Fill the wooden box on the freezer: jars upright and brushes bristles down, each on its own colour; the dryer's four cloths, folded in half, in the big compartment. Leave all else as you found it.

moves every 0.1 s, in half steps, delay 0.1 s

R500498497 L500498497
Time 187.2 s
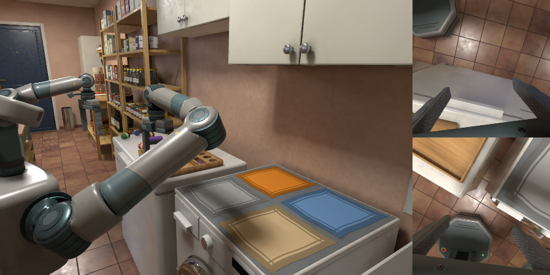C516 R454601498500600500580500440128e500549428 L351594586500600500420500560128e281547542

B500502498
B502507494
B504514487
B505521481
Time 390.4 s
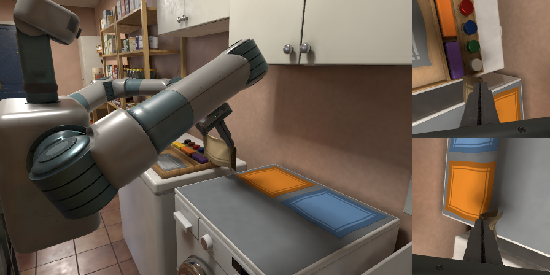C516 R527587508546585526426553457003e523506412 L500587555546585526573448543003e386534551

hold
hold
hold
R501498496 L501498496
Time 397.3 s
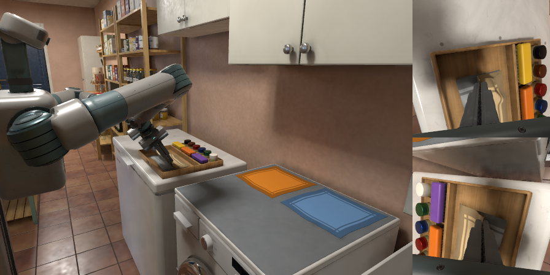C516 R458621550546585527427553457003e473521475 L431621597546585526573447543003e321550607

R477522484 L477522484
R484516488 L484516488
R490508493
hold
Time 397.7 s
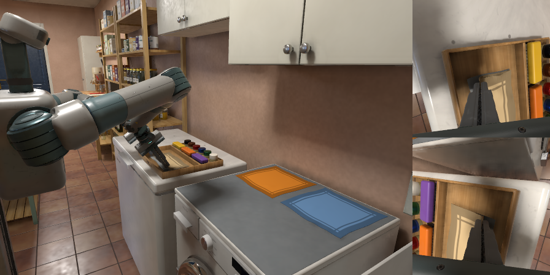C516 R454626548546585527427553457003e473523477 L427626594546585526573447543003e319552607

R498500496 L498498496
hold
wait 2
R500498497500500500512 L500498497502500501512
hold
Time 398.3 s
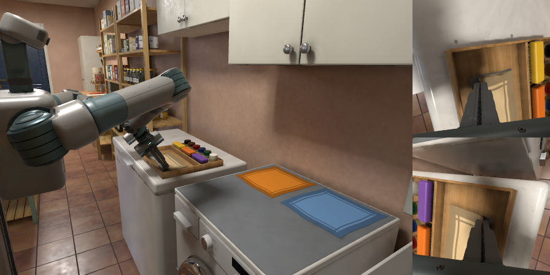C516 R454626548546585527427553457003e473524477 L427626594546585526573447543003e318552607

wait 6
R498498499
hold
hold
hold
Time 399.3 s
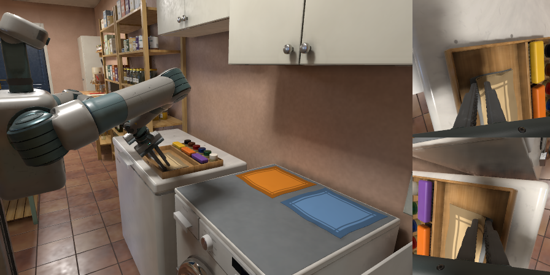C516 R454626548546585527427553457015e472524477 L427626594545585527573447543015e319552607

R498494496 L498494496
R495490494 L495488494
R489480492 L490480493e492486501
R485470489 L485472489
R482464487 L482464487
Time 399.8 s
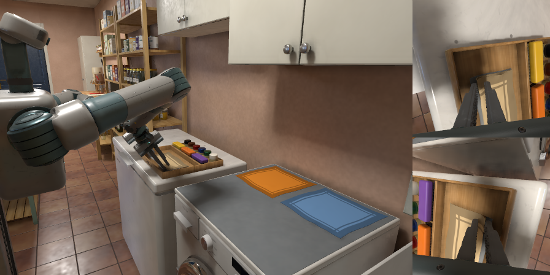C516 R453625548546585527427553457015e472523477 L426625594545585527573447543015e318551607

R481458486 L481458486
R482448487e489462495 L482450487
R485438489 L485440489
R490430490 L488432489
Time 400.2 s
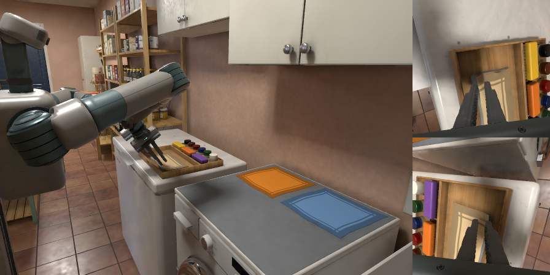C516 R450619546545585527427553457015e471518476 L423619592545585527573447543015e315549606

R498428489499500502504 L495428489499500502504
R527438487496498505500 L519436487496500505500
R556454484493498510504 L549450484494498508503
R583476481489498515500 L577472479491498513500e611466507
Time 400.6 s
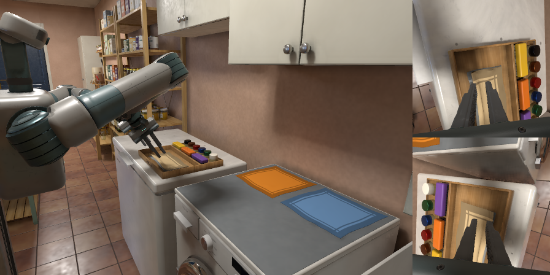C516 R450608545545585526426552457019e472511473 L422609591545585526574448543019e315545606

R600494481490498517504 L595490478490498517504e632468505
R607504479490498517500 L602502478489498519500e639474499
R608508480490498517503 L604506476490498517504e642482492
R607508479488498516500 L604506476488498516500e639488485
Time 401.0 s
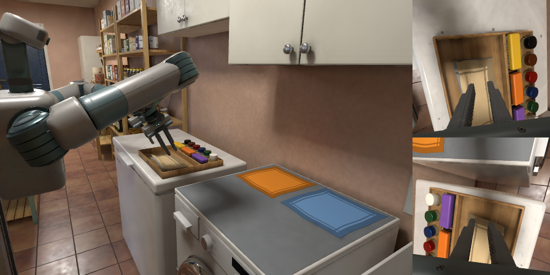C516 R464606542537590522423543453026e481512462 L436606588537590522577457547026e333540607

R607508479487498518504 L605506475488498516504e640490478
R607508479489498519500 L605506477490498517500e640492470
R608506480490498517504 L606508476490498517503e633496466
R608508480490498517500 L606506476490498517500
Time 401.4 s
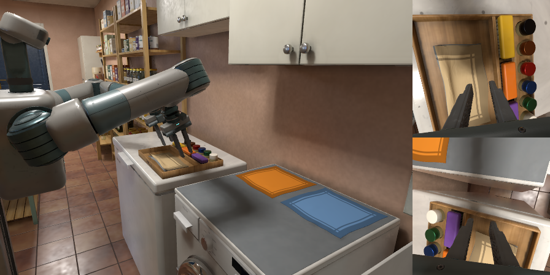C516 R481608539528595516420532450033e489517452 L453608585528595516580468550034e355538604

R608506480490498517504 L606506476488498516504
R607508479490498517500 L604506476490498517500
R608506480490498517503 L604506476490498517504
R608506480490496517500 L605506477490498517500
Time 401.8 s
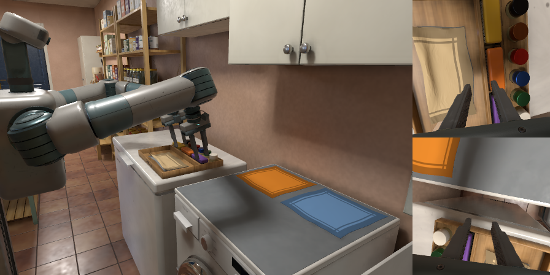C516 R499609537518598510417520447041e494523447 L470609582517598510583480553041e376538597

R608506480490496517504 L605506477490496517504
R607506479490498517500 L604506476490496517500
R601506479490498517500 L600506478491498516500
R582504483491498513500 L581504480493498513500
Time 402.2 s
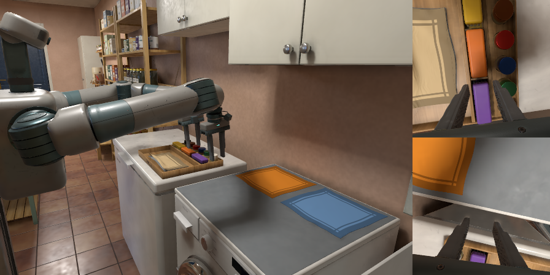C516 R517610534507600504417508445048e496530448 L487610579507600504583492555049e397540585

R559502486494498508500 L558502485494498508500
R533500492 L531500491
R514498495499500502500
hold
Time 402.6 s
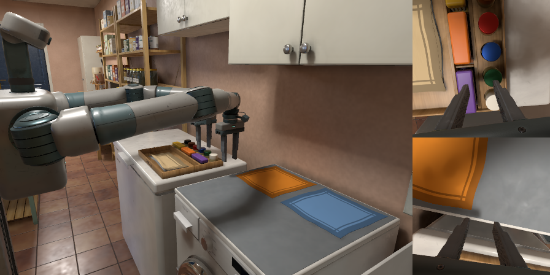C516 R528611532500600500417500444048e494536453 L499611576500600500583500556049e412542571

hold
L498498499
hold
hold
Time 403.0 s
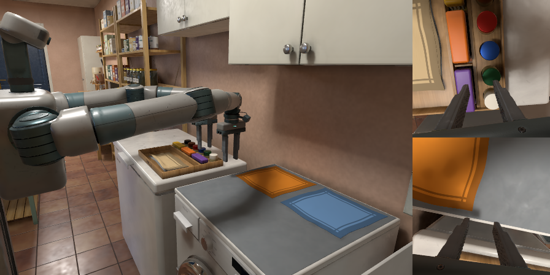C516 R529611532500600500417500444048e494536454 L499611576500600500583500556049e413542570

hold
L496496499
R497496498 L494496501
hold
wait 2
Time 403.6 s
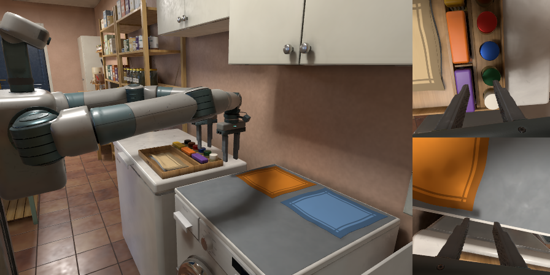C516 R529611532500600500417500444048e494536454 L499611576501600500583500556049e413542570

hold
B504495499
B511486497
B520476494
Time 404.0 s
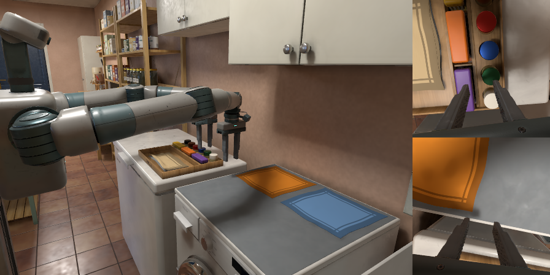C516 R530611531500600500417500444048e495536453 L500611576501600500583499556049e414542570

B528467491
R506504495 B534459489
B537454488
B539452488
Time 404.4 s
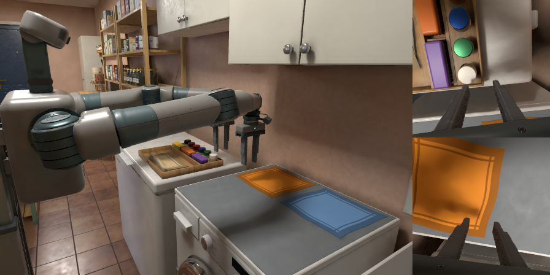C516 R553612521500600500415500447048e512536445 L524611566501600499585500553049e434542563

B538453488
B536456489
B532462490
B526469491
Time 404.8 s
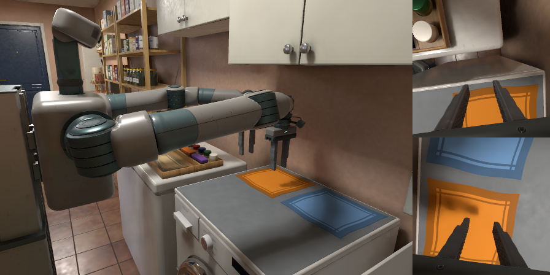C516 R580611506500600500414500450048e537536432 L553611552500600500586500550049e463542553

B518478494
B510488497
hold
hold
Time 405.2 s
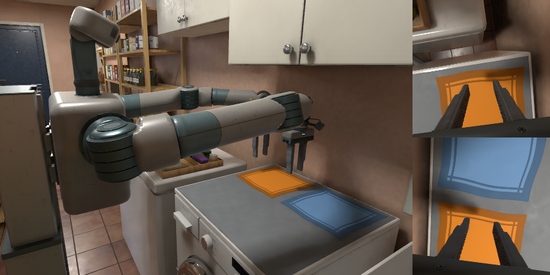C516 R592612500500600500413500451048e550536425 L565611546500600500587500549049e478542548

L494498501
hold
hold
hold
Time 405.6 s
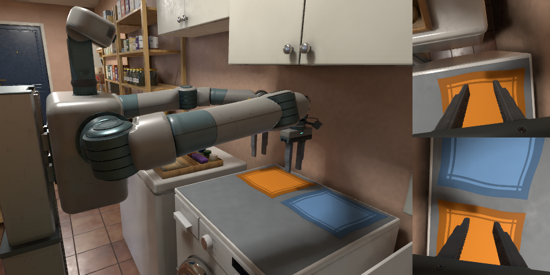C516 R590611500500600500413500451048e549536425 L564611547501600500587500549049e478542548

hold
hold
hold
hold
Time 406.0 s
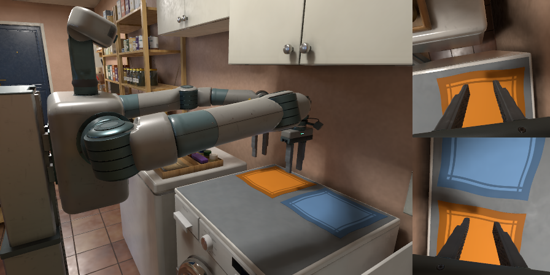C516 R591611500500600500413500451048e550536425 L565611547500600500587500549049e478542548

hold
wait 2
R497504498 L497504498
R497512498 L497512498
R498528496 L497528498
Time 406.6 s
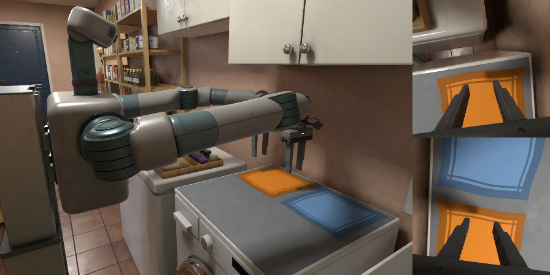C516 R591612500500600500413500451048e550536425 L565611547501600500587500549049e478542548

R498540496 L497542498
R496550495 L497552498
R496554495 L497554498
R496556495 L497554498
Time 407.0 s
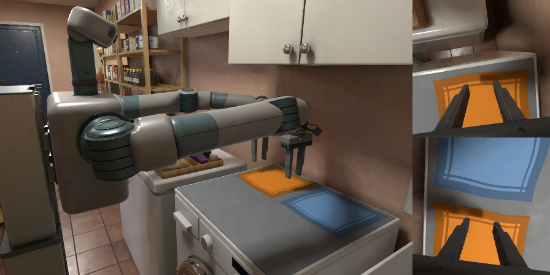C516 R591618500500600500413500451048e550539425 L565618547500600500587500549049e478545548

R496554495 L496556495502502501500
R496552495 L498552496
R496546495 L498546496
R497534498 L497536498
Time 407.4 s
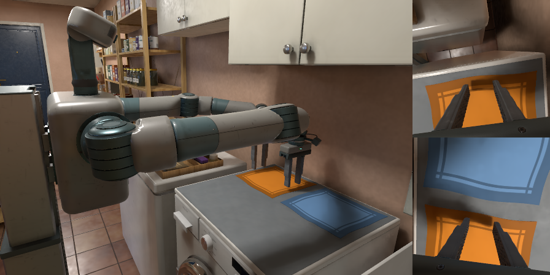C516 R591627499500600500413500451048e551544425 L565627546500600500587500548049e479550547

R497524498 L497524498
L497512498
R497506498 L497506498
hold
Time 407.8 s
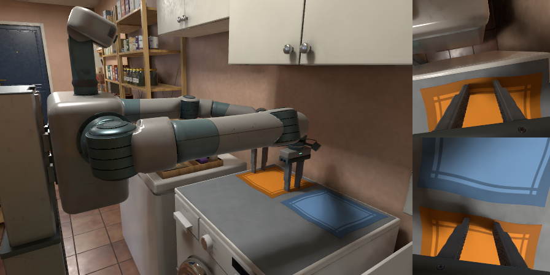C516 R591631499500600500413500451048e551547425 L565631546500600500588500548049e479553547

hold
R497502498500502500497 L497504498500500500497
R497504498
R498504499500500500497
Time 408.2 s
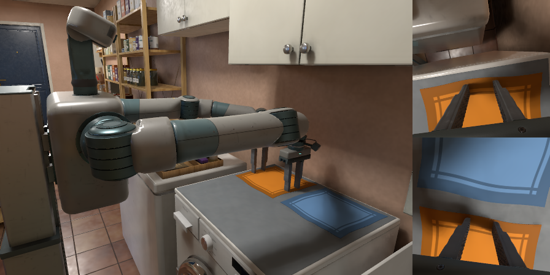C516 R590631499500600500413500451046e551547425 L565631546500600500588500548049e479553547

R498504499500500500500 L496504499500500500497
L497504500500500500497
hold
R498504499500500500497 L498504499500500500497
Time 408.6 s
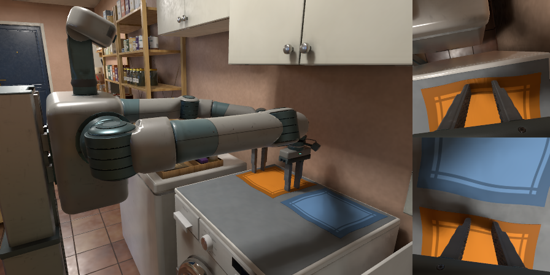C516 R590631499500600500413500451043e550547425 L565631546500600500588500548043e479553547

hold
L498504499500500500497
hold
R498504499500500500497 L498504499500500500497
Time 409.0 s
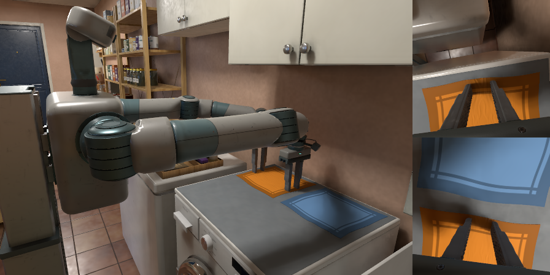C516 R590631499500600500413500451040e550547425 L565631546500600500588500548038e480553546

R498504499500500500497
R498504499500500500497
hold
R497504498500500500497 L496504499498500499497
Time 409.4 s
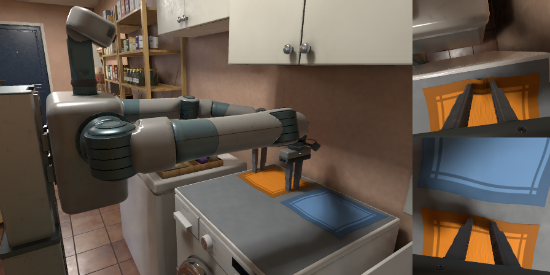C516 R591631499500600500413500451035e550548425 L565631546500600500587500548035e480553546

L496504499498500499497
R497504498500500500497 L496504499500500500497
hold
hold
